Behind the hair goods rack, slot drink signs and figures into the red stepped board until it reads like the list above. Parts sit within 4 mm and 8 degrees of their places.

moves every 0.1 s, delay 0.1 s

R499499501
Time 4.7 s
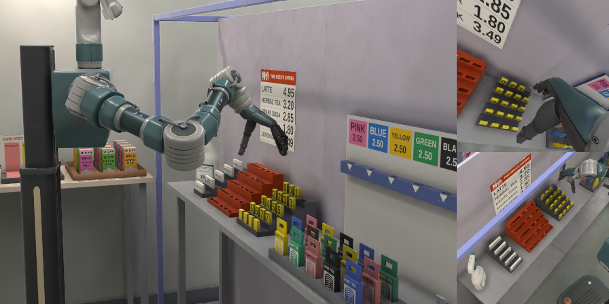C509 R524570713500600500599500512096t515488623i521606624m504606625r487607622l472604602e474555638

B500505500
B502518500
B503533500
B504541501
B503536501
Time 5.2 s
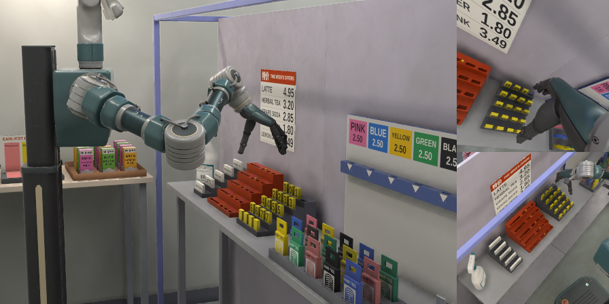C509 R524570721500600501599500512096t515488623i521606624m504606625r487607622l472604602e474555644

B502521500
hold
hold
hold
hold
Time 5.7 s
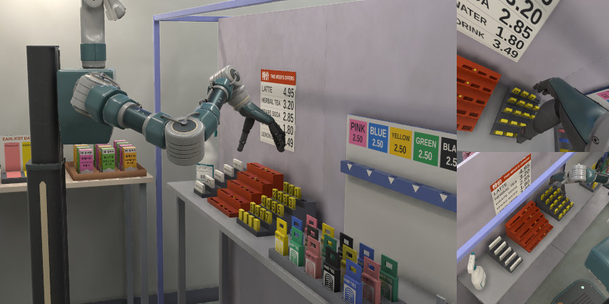C509 R523570728500600500599500512096t515488623i521606624m504606625r487607622l472604602e473555654

hold
hold
hold
hold
hold
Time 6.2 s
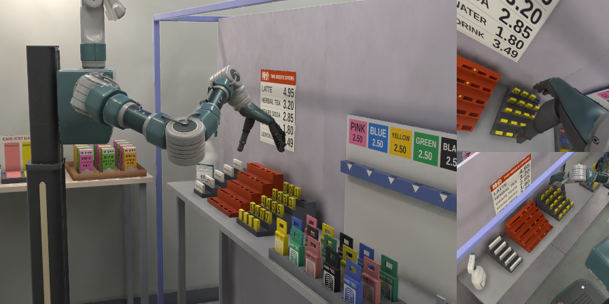C509 R523570729500600500599500513096t515488623i521606624m504606625r487607622l472604602e473555654

Rm500497500
Ri498500500m500480498r500487501l500497502
Ri496500500m500453483r500460494l502476507
Ri495500500m502443459r502438468l506444494
Ri496500500m502459454r503447450l507438465
Rm502483466r502474451l505460454
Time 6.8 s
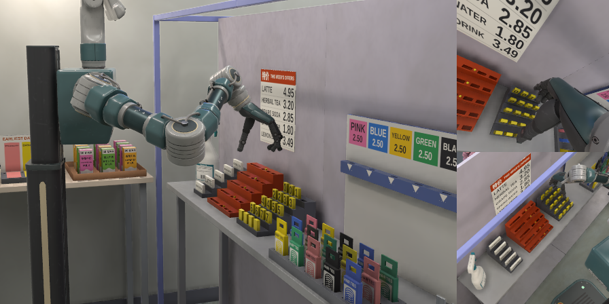C509 R523570729500600500599500513075t515488623i517605624m505552599r488554605l475564606e473555654

Rr501495472l502489463
Rm500499495l500500487
Rt500501500i500495501l500501494
R497501506t500506501i500489501m500500499
R495502514t500512501i500484501
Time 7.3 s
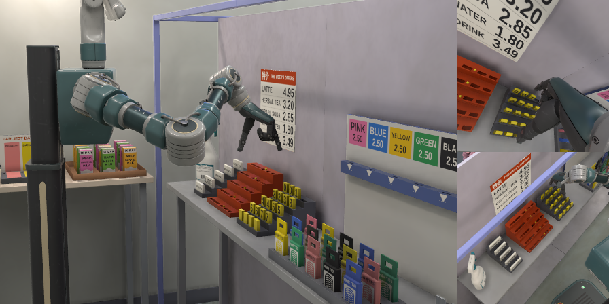C509 R523570729500600500599500513071t515488623i515604624m506543575r490540566l478538562e473555654

R491506526t500516501i500486500
R488509537t500513500i500487500
R485511544t500512500i500487500
R485511547500499499500t500513500i500487500
R484512548500498498500t500513500i500488500
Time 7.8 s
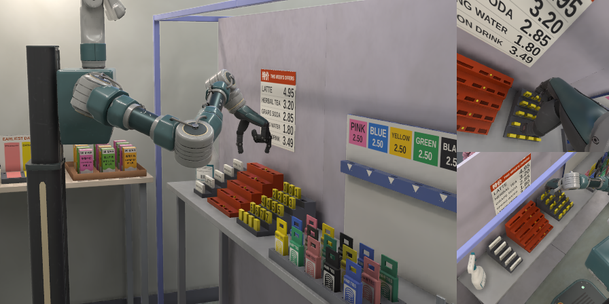C509 R519574743500600500599500513042t515506624i515582625m506544574r490540566l478539560e479558665

R484513548501497497500t500511500i500488500e510509535
R483513548501496496500t500509500i500490500e509506535
R483513548501495495500t500509500i500496500
R483513549501495495500t500509500i500497500
R484513548501495495500t500505499i500493499m500500499r500500499
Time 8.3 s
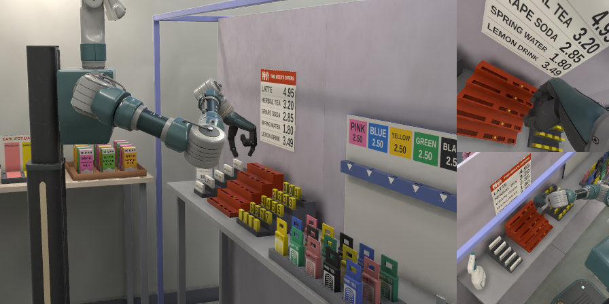C509 R511581770506600502598493519016t515524624i516566625m506544574r490540566l478539560e485564688

R484512548501494495500t500499500i499500500m501500500r500500499
R483513548502494495500t500502500i499500500m500500501r501500500
R483513548502495495500t501514497i502489497m500500499r500500499l501500499e498505537
R484513548501495496500t500500501i500501500m500500499l501500500e498501538
R484512548501496496500t500502500i500498500m500500499r499500500
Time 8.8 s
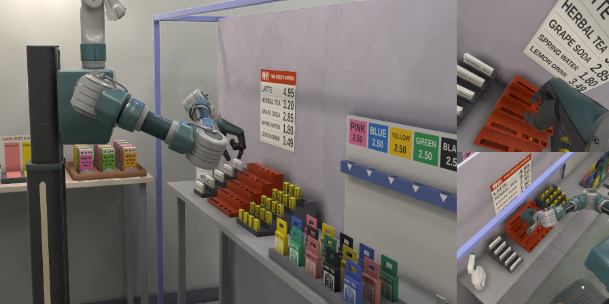C509 R503588795515599505595485528003t516533623i516559624m506544574r490540565l479539559e484566708

R483514548501496496500t499495502i498507502m500500501r500500501e495500538
R483515547501497497500i499503501e498487539
R485515546501498498500t500499500e499479539
R486516543e494487538
R487517538e488499535
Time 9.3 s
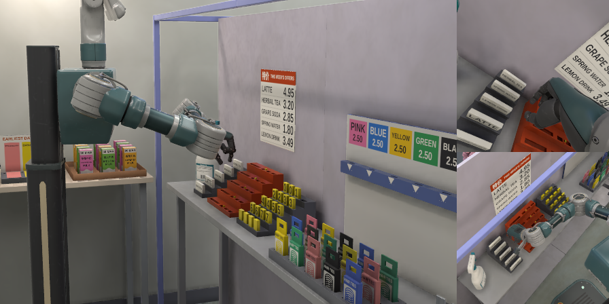C509 R495595819519598506592480533009t515530625i515564626m506544574r490540566l479539559e482561728

R490516527
R494515515
R498510506
hold
R499500500
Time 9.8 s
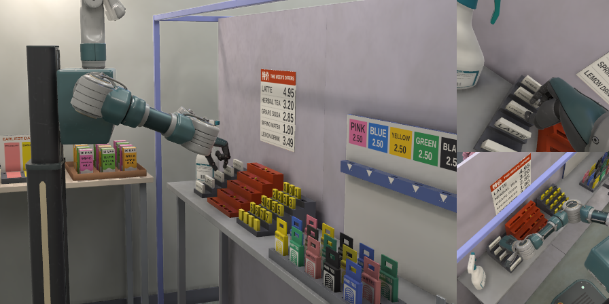C509 R492602829519598507592480533009t515530624i515564626m506544574r490540566l479539559e478564736

hold
hold
hold
R499499499
hold
R498499499
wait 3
R498513500t500504500i501496500
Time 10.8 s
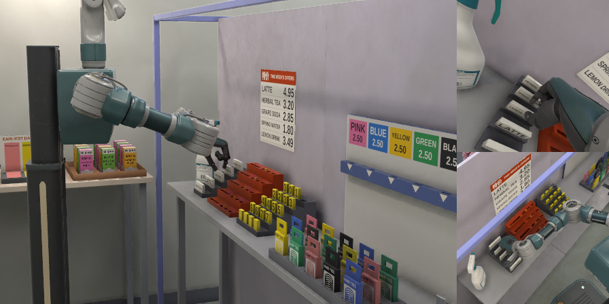C509 R492602829519598507592480533009t515530624i515564626m506544574r490540566l479539559e478564736

R497524501t500505500i501495500
R497520501t500505500i501494500
R499507500t500504500i500494500
Rt500504500i500495500
Rt500502500i500497500
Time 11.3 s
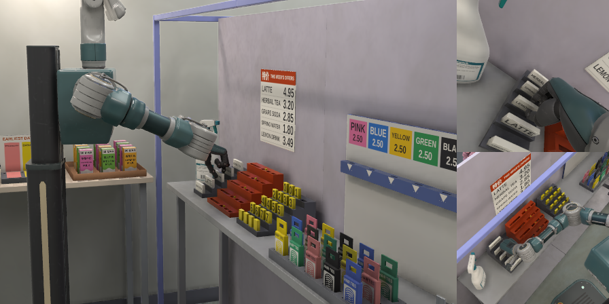C509 R491609830519598507592480533001t515535624i516558626m506544574r490540566l479539560e476567736

Rt500504499i501495498m500500499
R499499499t501508497i502491496m500500497r500500497l500500498
R499492500t501509497i502490496
R499484499t501511497m500500497r500500497l501500497e504491501
R499479492m500500497r500500497l501501497e508489494
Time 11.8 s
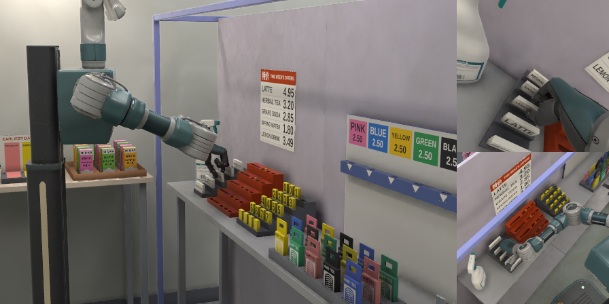C509 R491607830519598507592480533000t515535624i517556625m506544572r490540564l479539558e477566736

R498480481m500500497r500500497
R497485466m500500497r500500497l500500498
R495493454i501490497m500500497r500500497l500500498
R494499448e512503455
R493504446499501501500m500500497r500501497l500501498e509504453
